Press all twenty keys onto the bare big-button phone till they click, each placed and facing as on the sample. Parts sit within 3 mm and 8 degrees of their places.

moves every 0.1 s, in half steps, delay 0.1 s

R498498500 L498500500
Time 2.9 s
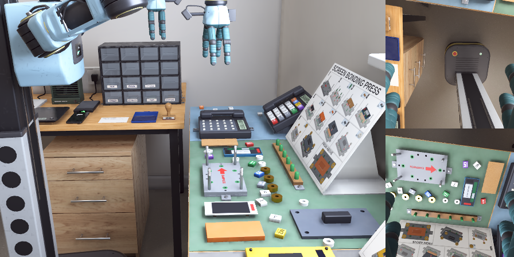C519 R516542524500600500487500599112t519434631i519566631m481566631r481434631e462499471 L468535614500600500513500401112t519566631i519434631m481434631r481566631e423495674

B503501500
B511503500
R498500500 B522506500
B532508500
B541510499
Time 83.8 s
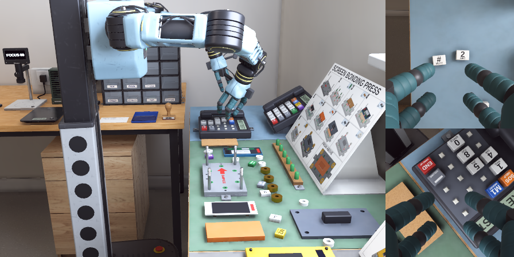C519 R531598575471590534574498567031t519477631i519524631m481523631r481477631e516522491 L534596668531595500500500400030t519523631i519477631m481476631r481523631e455524707

R529500331481612525500e410486373
R531500329486610528500e400490385
R533500328490610529500
R532502326495608530500
R530502325496608530500
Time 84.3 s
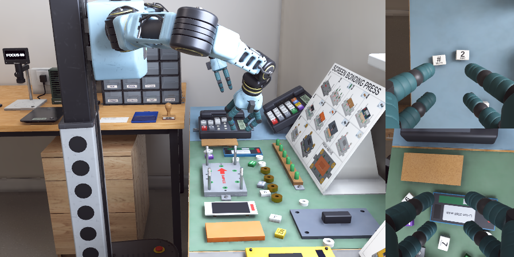C519 R538598541485589543598518497031t519477631i519524631m481523631r481477631e495521467 L534596668531595500500500400030t519523631i519477631m481476631r481523631e455524707

R527502323500606529500
R526502324506604527500
R526504324510602526500
R524510324514602524500
R521520329515598521500
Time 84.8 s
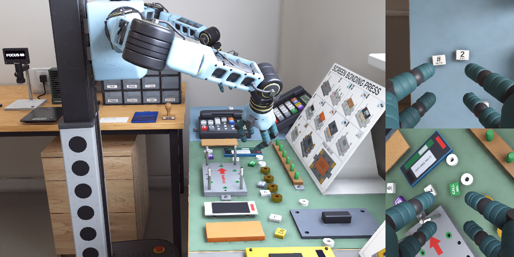C519 R543599510501585552572536440031t519477631i519524631m481523631r481477631e477525458 L534596667531595500500500400030t519523631i519477631m481476631r481523631e455524707

R514542355514584515500
R509560387511564512500
R503554432506538507500
R500534465
hold
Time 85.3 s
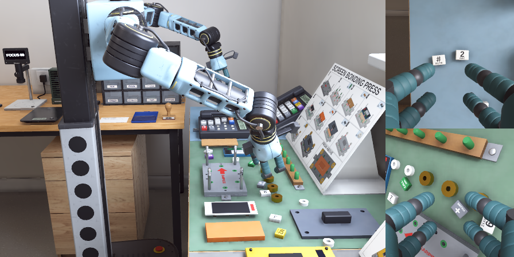C519 R546608485519582555532548418031t519477631i519524631m481523631r481477631e468527455 L534596667531595500500500400030t519523631i519477631m481476631r481523631e455524707

hold
hold
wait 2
R498500502
R499498504
hold
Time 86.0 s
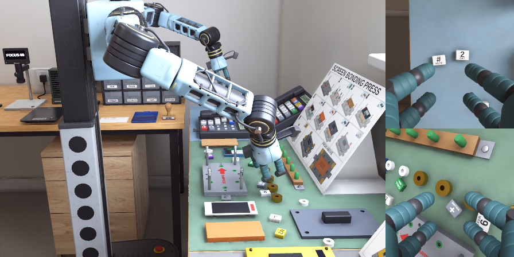C519 R546608484519582554531547418031t519477631i519524631m481523631r481477631e468527455 L534596667531595500500500400030t519523631i519477631m481476631r481523631e455524707

hold
hold
R499506506500502498500t500505500i500495500m500496500r500504500
R501512512
R500516518t500505500i500495500m500496500r500504500
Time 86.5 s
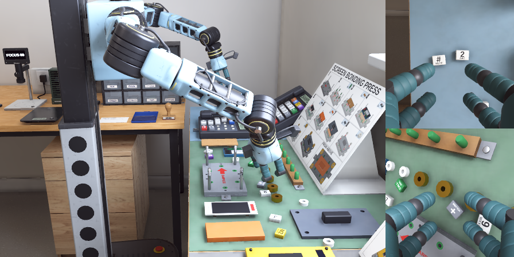C519 R547609486520582554531547417025t519480631i519521631m481521631r481479631e468527455 L534596667531595500500500400030t519523631i519477631m481476631r481523631e455524707

R501518520500500500500t500505500i500495500m500496500r500504500
R501518520t500505500i500495500m500496500r500504500
R502518520t500505500i500495500m500496500r500504500
R503518522t500505500i500495500m500496500r500504500
R502518520t500505500i500495500m500496500r500504500
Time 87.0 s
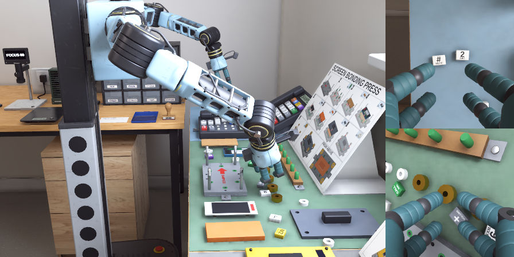C519 R547613490520582554531547417011t519487631i519514631m481516631r481485631e471528456 L534596667531595500500500400030t519523631i519477631m481476631r481523631e455524707

R501516514i500495500m500496500r500504500
R500512508m500496500r500504500
R498510502m500496500r500504500
R498508500t500503499i500496498m500496499r500503499
R498506500t500506498i500491496m500493497r500508497
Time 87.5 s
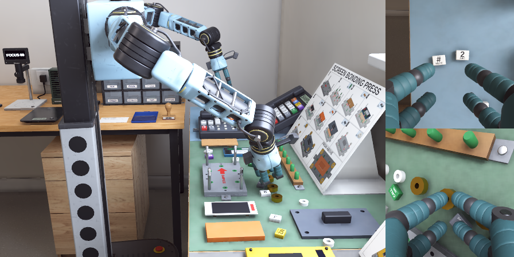C519 R548616491520582554531547417003t519491631i519509631m481510630r481490631e473528457 L534596667531595500500500400030t519523631i519477631m481476631r481523631e455524707

Rt500499500i500501500m500500501r500501500
Rt500498501i500502501m500502502
hold
Rr500499501
Rm500504502
R498502500
Rm500505502
R498504500m500506503
hold
Rm500507503
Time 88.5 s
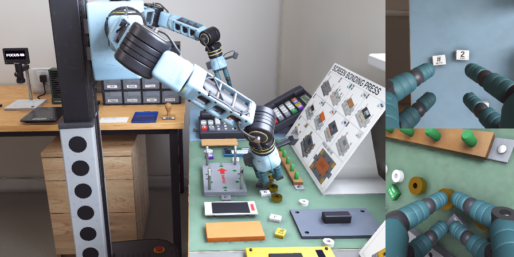C519 R548616491520582554531547417002t519491631i519509631m481506630r481490631e474528457 L534596667531595500500500400030t519523631i519477631m481476631r481523631e455524707

Rm500508504
Rm500509504
Rm500510504
R497504503
R492504512m500511504
R487504523m500512504
R483504533
R481502535m500513504
R482504537m500513504
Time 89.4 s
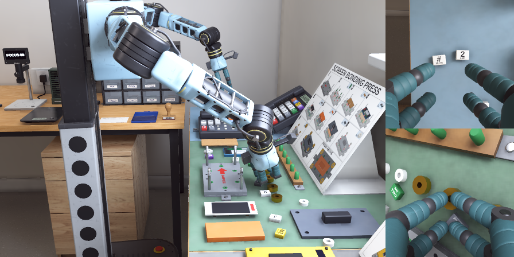C519 R546616495520582554531547417002t519491631i519509631m481506630r481490631e473528456 L534596668531595500500500400030t519523631i519477631m481476631r481523631e455524707

R481504535m500514504
R485500526
R491496514m500514504
R495486505
R498478500m500513504
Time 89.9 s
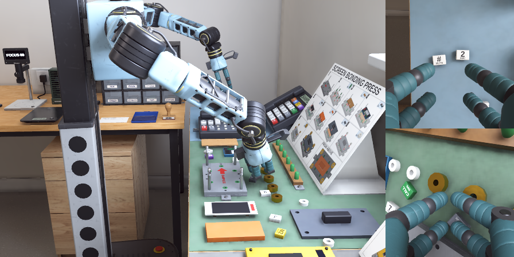C519 R544615500520582554531547417002t519491631i519509631m481510631r481490631e471528456 L534596668531595500500500400030t519523631i519477631m481476631r481523631e455524707

R498480500
Rm500506502
R498494500m500493499
Rm500489497
hold
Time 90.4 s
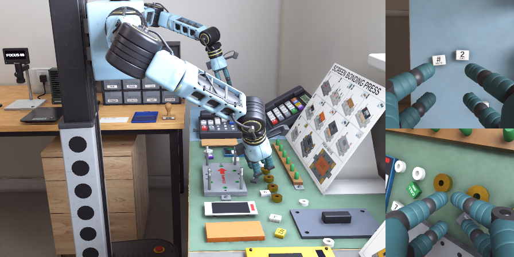C519 R544613500520582554531547417002t519491631i519509631m481518634r481490631e469528456 L534596667531595500500500400030t519523631i519477631m481476631r481523631e455524707

R498498500
R498490500t500489500i500512501m500508499r500489500
R498478500i500512500
R500474473484510491500
R506480427454528478500
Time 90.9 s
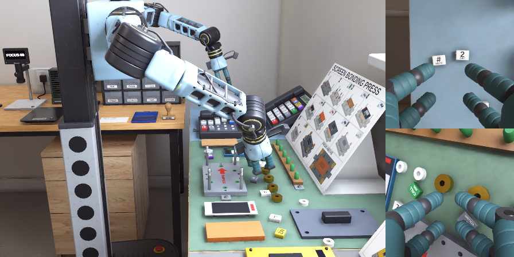C519 R544611500520582554531547417020t519482631i519518631m481518632r481482631e467527455 L534596667531595500500500400030t519523631i519477631m481476631r481523631e455524707

R512498391433542466500i500502500
R515522386428544463500
R514532411442534470500
R511526450465520481500
hold
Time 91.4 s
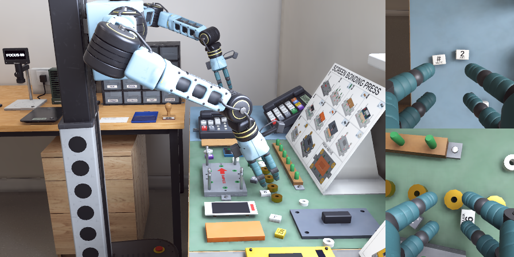C519 R546613481543589514515508401025t519480631i519521631m481520631r481480631e459527454 L534596667531595500500500400030t519523631i519477631m481476631r481523631e455524707

hold
hold
hold
R495514497498504500500
R497526497498508500500
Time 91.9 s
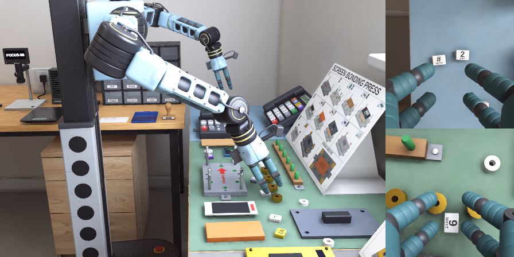C519 R547615478547588506511501401025t519480631i519521631m481520631r481480631e459527454 L534596667531595500500500400030t519523631i519477631m481476631r481523631e455524707

R497526497
hold
hold
R496502501
hold
